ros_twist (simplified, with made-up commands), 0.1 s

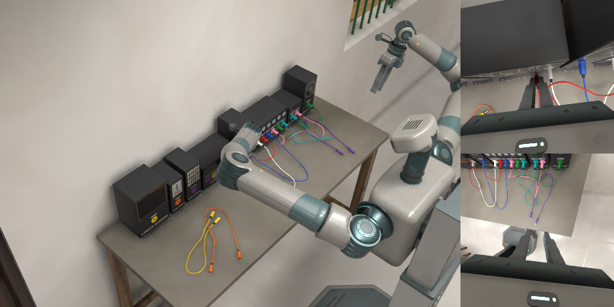R 441 -475 313, 10 25 -96, 0 -97 -25, 35. L 723 95 58, 33 0 -94, 0 -100 0, 10. Base. Camera -281 1228 1580, 48 -54 -69, -73 -68 2

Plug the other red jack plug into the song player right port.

right_twist: {linear: {x: 0.000, y: 0.000, z: 0.000}, angular: {x: 0.00, y: 0.00, z: 0.00}}
right_gripper: {position: 0.035}
left_twist: {linear: {x: 0.054, y: 0.006, z: 0.007}, angular: {x: 0.00, y: 0.00, z: 0.00}}
left_gripper: {position: 0.000}
cmd_vel: {linear: {x: 0.000, y: 0.000}, angular: {z: 0.00}}
